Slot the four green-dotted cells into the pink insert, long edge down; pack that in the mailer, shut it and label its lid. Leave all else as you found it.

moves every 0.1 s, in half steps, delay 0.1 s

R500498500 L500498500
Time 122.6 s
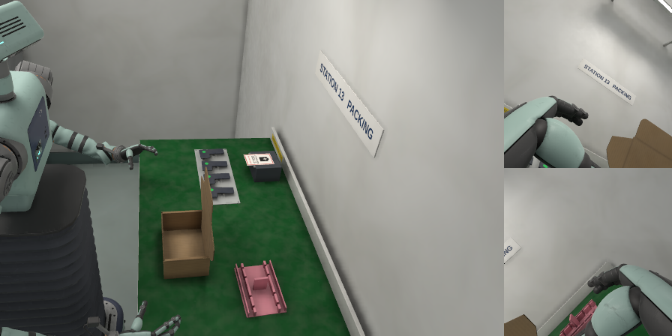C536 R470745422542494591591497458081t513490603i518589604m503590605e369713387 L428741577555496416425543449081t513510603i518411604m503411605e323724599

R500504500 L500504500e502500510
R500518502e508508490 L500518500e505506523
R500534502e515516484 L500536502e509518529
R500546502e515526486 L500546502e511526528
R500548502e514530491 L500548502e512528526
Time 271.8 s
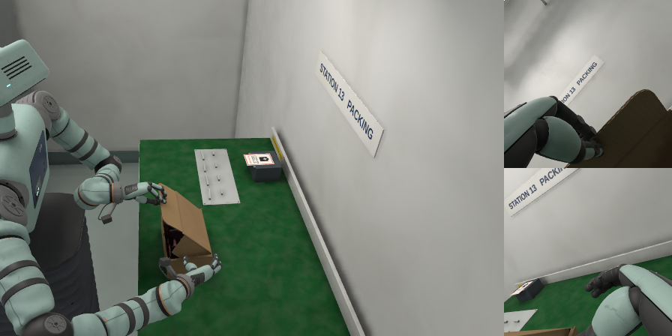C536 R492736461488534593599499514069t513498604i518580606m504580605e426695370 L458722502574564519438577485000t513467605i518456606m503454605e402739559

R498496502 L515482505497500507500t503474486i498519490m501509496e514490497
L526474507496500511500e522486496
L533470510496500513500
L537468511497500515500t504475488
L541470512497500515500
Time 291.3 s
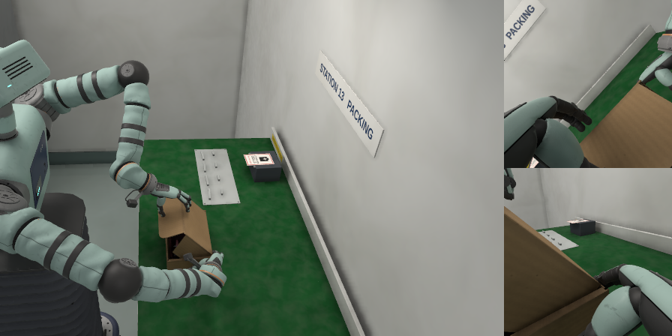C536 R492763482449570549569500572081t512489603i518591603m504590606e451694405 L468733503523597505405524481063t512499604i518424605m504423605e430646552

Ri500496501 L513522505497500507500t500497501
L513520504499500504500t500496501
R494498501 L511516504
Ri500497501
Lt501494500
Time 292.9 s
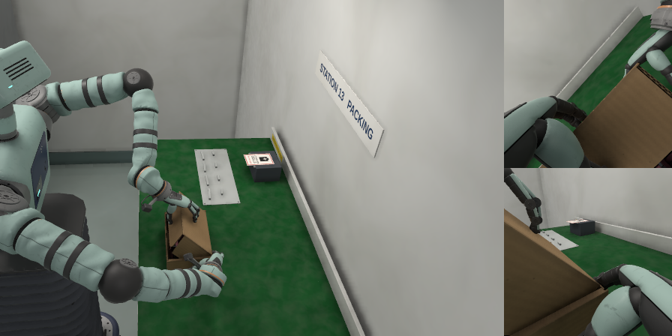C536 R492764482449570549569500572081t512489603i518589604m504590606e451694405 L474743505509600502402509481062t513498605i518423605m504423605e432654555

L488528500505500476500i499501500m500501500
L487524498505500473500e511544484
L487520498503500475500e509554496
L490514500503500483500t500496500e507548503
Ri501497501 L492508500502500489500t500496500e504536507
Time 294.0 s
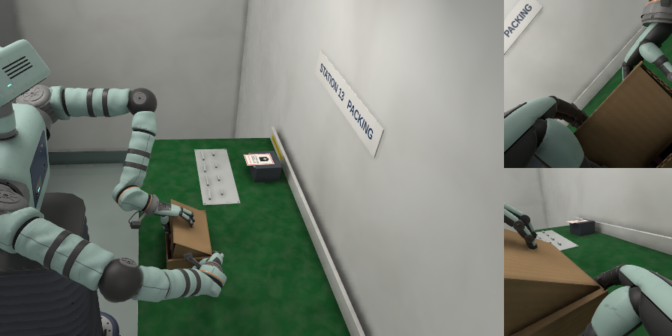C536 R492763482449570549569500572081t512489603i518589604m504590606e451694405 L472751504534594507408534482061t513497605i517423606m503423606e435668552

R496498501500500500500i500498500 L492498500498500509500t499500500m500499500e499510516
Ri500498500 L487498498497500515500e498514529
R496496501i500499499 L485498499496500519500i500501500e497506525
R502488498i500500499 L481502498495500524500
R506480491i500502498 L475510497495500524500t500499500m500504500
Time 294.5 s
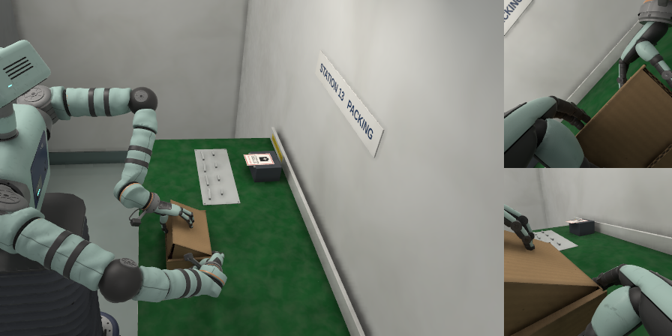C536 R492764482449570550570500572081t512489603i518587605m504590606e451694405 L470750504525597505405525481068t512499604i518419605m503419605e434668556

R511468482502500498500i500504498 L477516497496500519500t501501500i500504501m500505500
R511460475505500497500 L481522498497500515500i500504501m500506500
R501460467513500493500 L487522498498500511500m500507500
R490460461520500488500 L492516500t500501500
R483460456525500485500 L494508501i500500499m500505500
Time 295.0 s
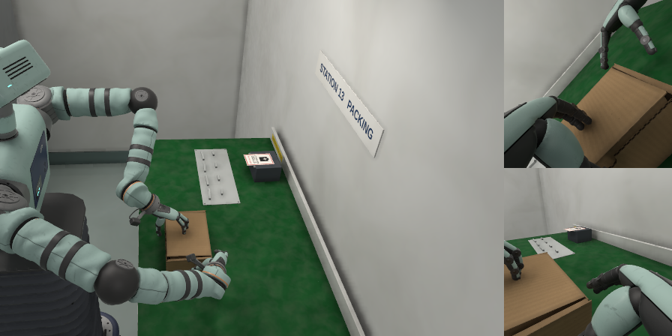C536 R495756476451569553569494572081t512489603i518586605m504590606e450691400 L465755503509600502402509481064t513499605i518423606m503421605e434670558

R479460455529500484500 L496502501i500499500m500504500
R477460456531500483500
R479460457529500484500 Li500498500
R480464461527500484500
R483470467524500487500
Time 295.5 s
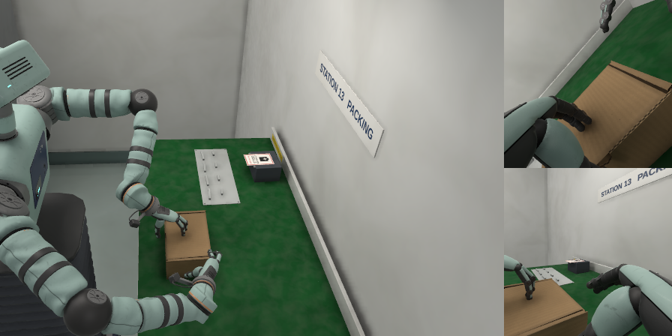C536 R490745464461560570566465566081t512489603i518586605m504590605e439694383 L465757503509600502402509481064t513499605i518422606m503423605e434671558

R487478476517500493500
R489486488511500496500 Lm501502500
R493492495
hold
hold
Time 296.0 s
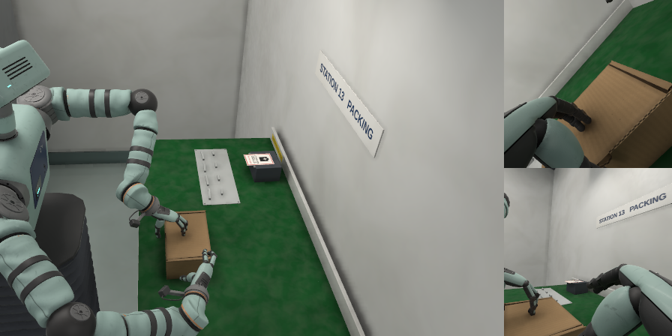C536 R488740458466553578564452560081t512489603i518586605m504590605e434697378 L465757503509600502402509481064t513499605i518422605m504423605e434671558

Lm500501501
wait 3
R496498503 Lm500500501
Lm500500501
Lm500499500
R498496502
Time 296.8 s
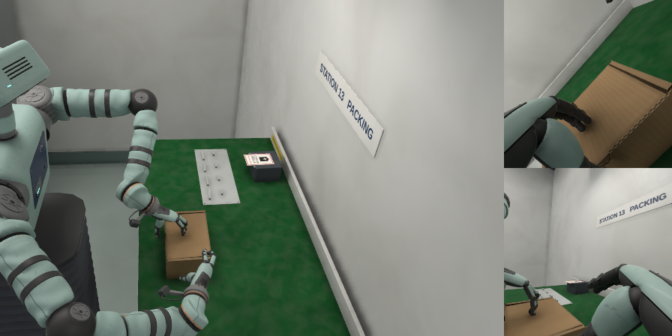C536 R488740459466552578564452560081t512489603i518586605m504590605e434697378 L465757503508600502402509481065t513499605i518422605m504423606e434671558

hold
L498492502t500495500i500505500m500505500
L498480502t500489500i500511500m500511500
L502462508500500498500t500488500i500511500m500512500
L506446519501500496500t500489500i500511500m500512500
L514444540502500489500t500491500i500505500m500505500
L526452566502500481500t500497500i500505500m500505500e481468549
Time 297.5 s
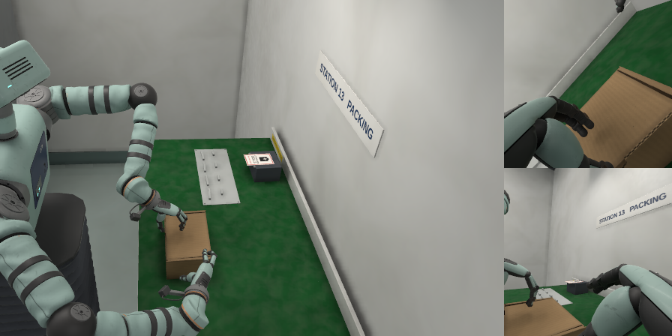C536 R488740459466552578564452560081t512489603i518586605m504590605e434697378 L466750505510599502402510481042t513488605i518433606m504434606e433666561

L534458585503498477500t500497500i500504500e475470560
L534460589505498476500i500503500
L534462589507500476500t501490498i500507499m500504499
L534464589505500476500t500498500i500502500m500501500
L534466587505498476500i499500500e465490558
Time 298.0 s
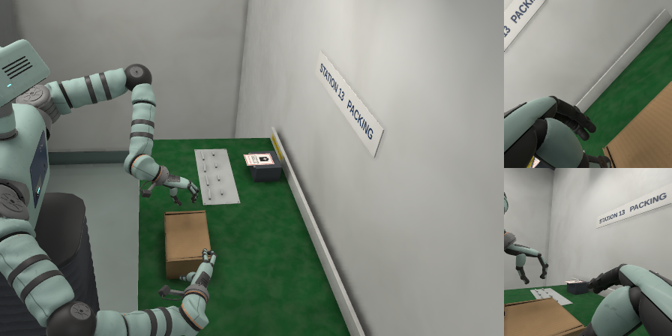C536 R488740459466552578564452560081t512489603i518586605m504590605e434697378 L475738526530595506407530481030t513482604i518439605m504440605e426659577

L534470587506498478500i500498500e467492548
L535474585504498481500m500499500e465498548
L535480585502500481500
Re503504504 L533484583505500483500e463522550
L533490583503498485500
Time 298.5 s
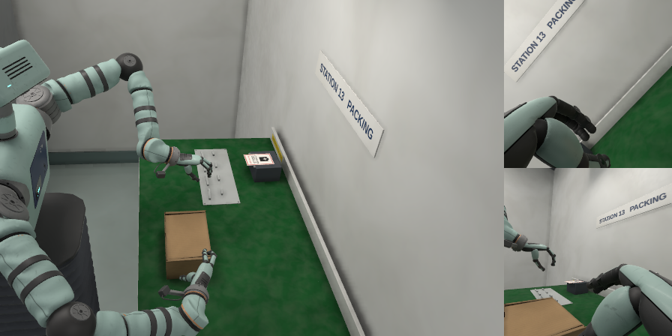C536 R488740459466552578564452560081t512489603i518586605m504590605e434697378 L486731550547588510414548482029t513481605i518440605m504440605e415658592

L533494581503498485500
L532496579503500485500
L532498577502500487500e483512518
L532500577502500487500
L532500577502500487500e484534520
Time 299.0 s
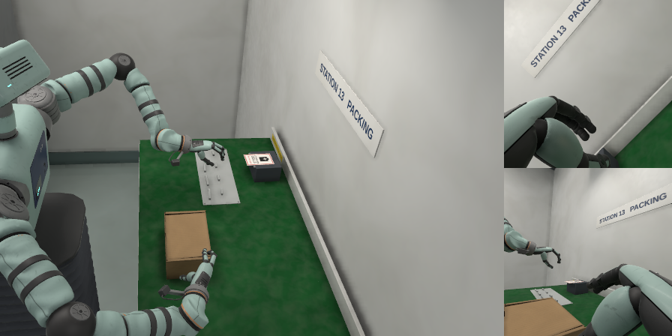C536 R488740459466552578564452560081t512489603i518586605m504590605e434697378 L496729572558580512421560483029t513481605i518440605m504440605e408662601

L532500579504498487500e485534517
L530500580504498487500e495526507
L532500577502500487500e495534507
L534498577502500489500e492548510
L532500577504500489500e493556507
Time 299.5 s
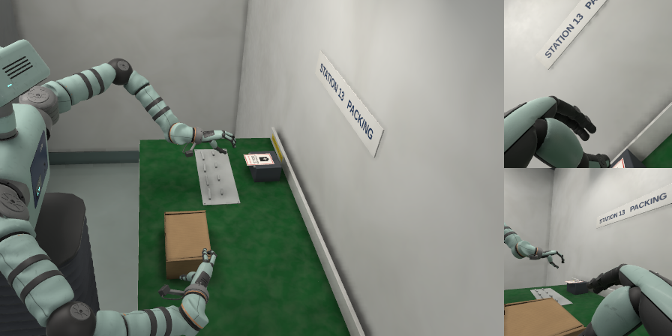C536 R488740459466552578564452560081t512489603i518586605m504590605e434697378 L506730594567573514429568484029t513481605i518440605m504439605e404670605

L532500575504500487500e495562503
L531498571502498487500e501564496
L524500560500498490500e504556491
L515498542500500492500e504544491
L506498521e505530493
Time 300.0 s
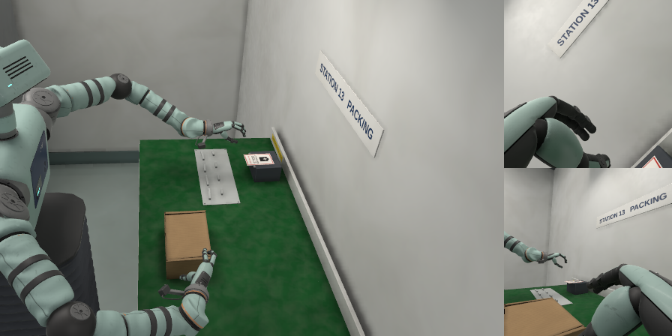C536 R488740459466552578564452560081t512489603i518586605m504590605e434697378 L516731614573566516435575486029t513481605i518440605m504439605e403685606

hold
hold
hold
hold
hold
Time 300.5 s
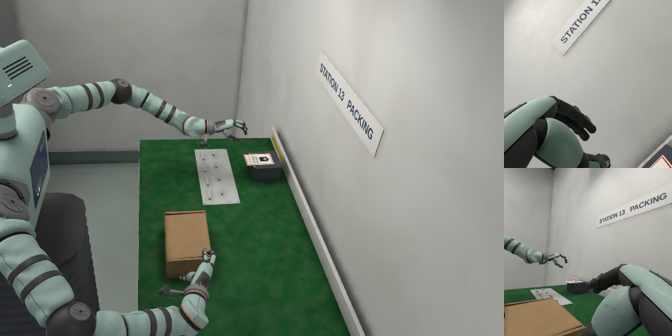C536 R488740459466552578564452560081t512489603i518586605m504590605e434697378 L517731617575565516437576486029t513481605i518440605m504439605e403689606

L499496496
hold
L497494496
hold
L498496498
R498498500
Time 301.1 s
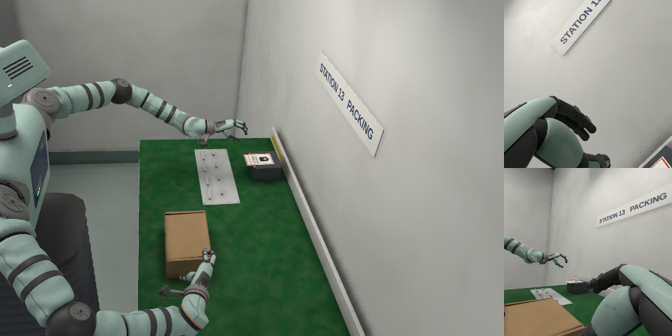C536 R488740459466552578564452560081t512489603i518586605m504590605e434697378 L517731617575565516437576486029t513481605i518440605m504439605e403688606

R498508500e505512503 L500510498e492544500
R498526500e504530501 L500528498e480594504
R498542500e505548497 L498544502e478620500
R500548500500500502500e505554497 L498550502e480626494
R500546500e505554497 L498548500e485618489
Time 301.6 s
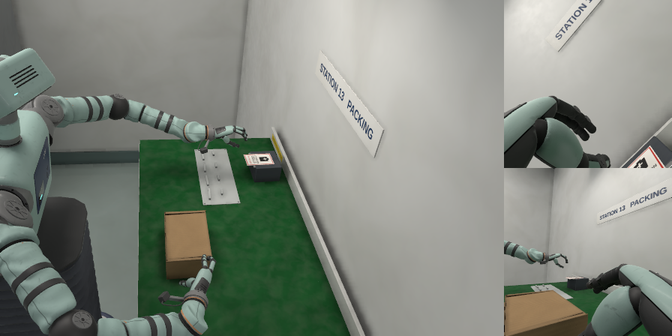C536 R488748459466552578564452560081t512489603i518586605m504590605e434703378 L517739616574565516436576486029t513481605i518440605m504439605e400705606

R498540498e505548495 L496538499e491604487
R496534499500500498500e505544493 L496528499e494590489
R496522499e504536491 L496516499e497574496
Re502522491 L496500501e499552496
R498494500
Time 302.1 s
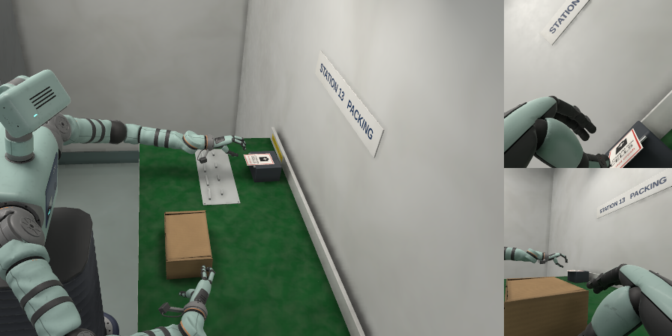C536 R488759459466553578564452560081t512489603i518586605m504590605e435715375 L517749617574565516437576486029t513481605i518440605m504439605e396731605

L498492498502500498500
hold
R498500498
hold
L502504500500498500500
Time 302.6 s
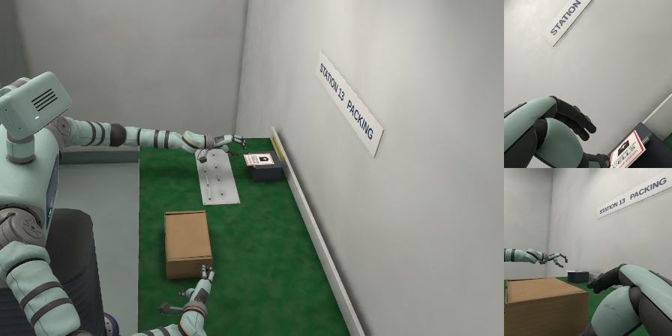C536 R487758459466552578564452560081t512489603i518586605m504590605e435716374 L517748617575564516437577486029t513481605i518440605m504439605e396734604

L504514501500496500500
L511526502500492500500
L517538503500490500500
L519536504502492500500
L521528504
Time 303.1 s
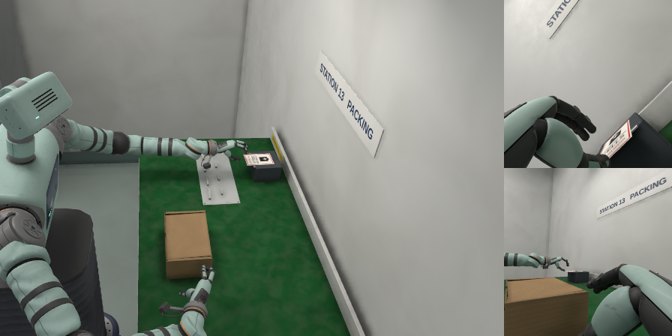C536 R488758459466552578564452560081t512489603i518586605m504590605e435716375 L520755618574564520438577482029t513481605i518440605m504439605e400739598

L517520505500498500500
L513512504
L504504501
L498500500
hold
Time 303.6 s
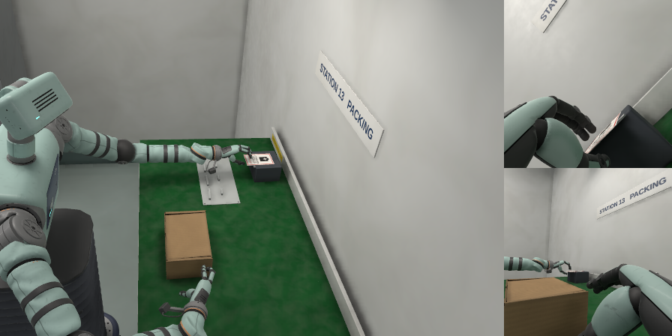C536 R488758459465552578564452560081t512489603i518586605m504590605e435716374 L525760619574564522438577482029t513481605i518440605m504439605e406742590

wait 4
R498496500 L496494501
hold
hold
hold
Lt500494500i500504500m500505500
hold
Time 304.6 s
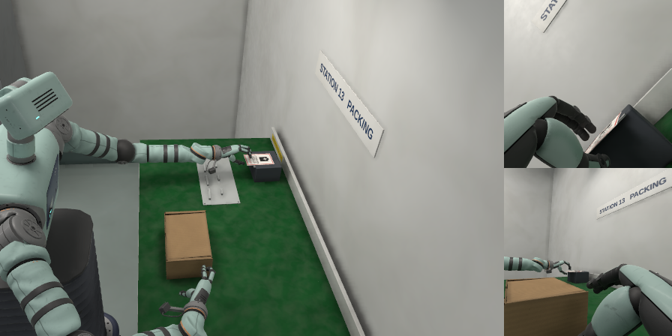C536 R488758459465552578564452560081t512489603i518586605m504590605e435716375 L524760619574564522438577482029t513481605i518440605m504440605e406742590

Li500504500m500505500
Lt500495500i500504500m500505500
Lt500495500i500504500m500505500
Li500504500m500505500
Lt500495500i500505500m500505500
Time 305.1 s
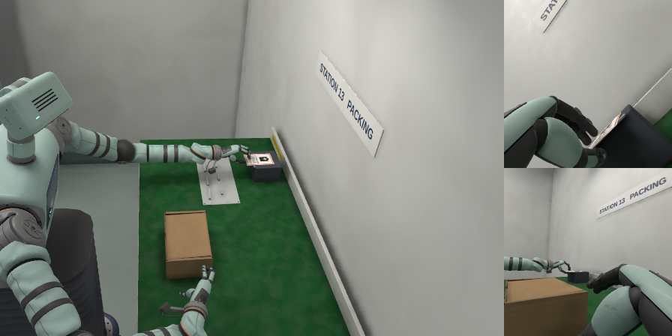C536 R488758459465552578564452560081t512489603i518586605m504590605e435716375 L524760619574564522438577482014t513473605i518446605m504448605e406742590

Lt500495500i500505500m500505500
Lt500495500i500505500m500505500
Lt500495500i500505500m500506500
Lt500494500i500505500m500501500
Lt500498499i500505500
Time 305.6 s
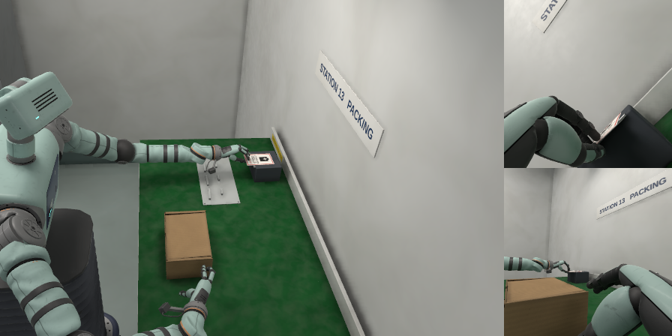C536 R488758459465552578564452560081t512489603i518586605m504590605e435716375 L524760619574564522439577482004t513469605i518453605m504453607e406742590

L498498500t500495499m500503499
Lt500491497i499503498m500505498
Lt500488496i499504498m500506498
Lt501489496i499503498m500505498
hold
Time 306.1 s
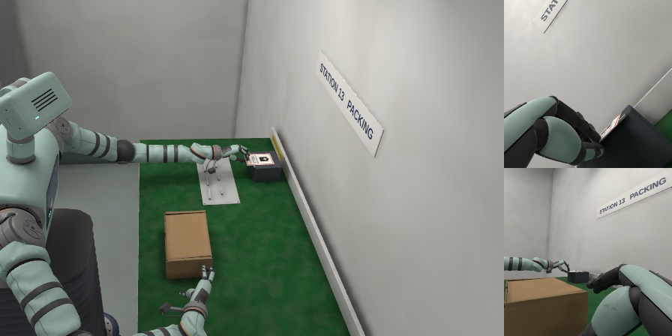C536 R488758459465552578564452560081t512489603i518586605m504590605e435716375 L524760619574564522439577482001t513468605i517455605m503453606e406743590

hold
Lt501489496i500504498m500506497
Lt501488496i500505498
hold
R498496502500500498500t500510501i500497500m500495500 L498494500t502486496i500506498m501508497
R498494502499498496500t500515501i500491500m500489500 L498486502498500502500t502486495
R498494502497498496500t500516501i500491500m500489500 L496476501t502486495i499507497m501508496
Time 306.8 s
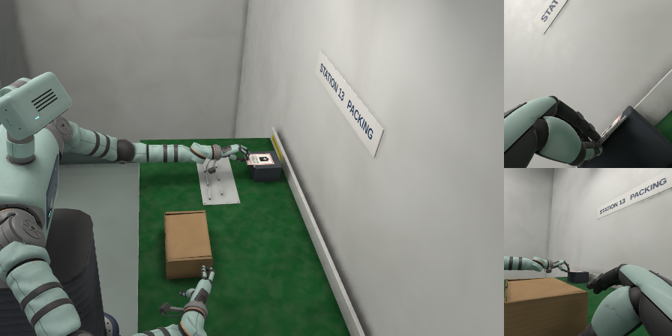C536 R488758459466553578563452561079t512494604i518583606m504587605e435716375 L524759619574564522438577482000t513466605i518455605m503453606e406742590

R498494502497498496500t500513500i500494499m500489500 L489466498
R498492502497498495500t500513500i500493499m500488500 L478456494i499509496
R497488505496498493500t500514500i500490500m500488500 L466450492
R499486504494496489500t500514500i500489500m500488500 L458448486
R501486506491496487500t500511500i500489500m500488500 L456446476e461474540
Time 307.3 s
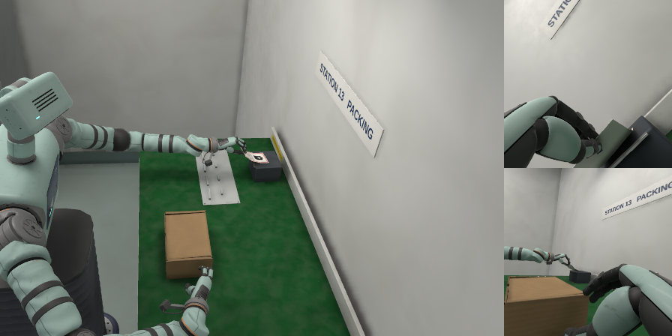C536 R488756460467557575559450564042t512515604i518569606m504569606e435714375 L519749617573565522438576482000t513464604i517455605m504456605e400737600

R502484508491496487500t500508500i500488500m500487500 L459450459500502498500e463480532
R500482508491494487500t500502500i500489500m500492500 L462454442501504496500
R502484508491494485500t500503500i500494500m500494500 L466456431501504494500
R502484508491494485500t500501499i500498499m500499499 L467458427501502494500
R500484508491494485500t501508498i500495498m500497499 L466462423501502496500
